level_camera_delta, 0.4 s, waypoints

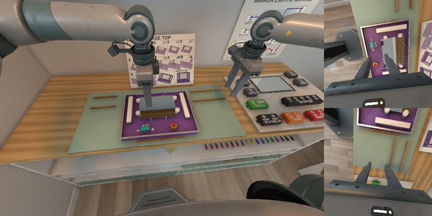R 318 404 441, 0 100 0, -10 0 99, 50. L -55 373 355, 0 100 0, -10 0 99, 50. Base. Camera 575, 0 77 63, 100 0 0

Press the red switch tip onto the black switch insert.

done
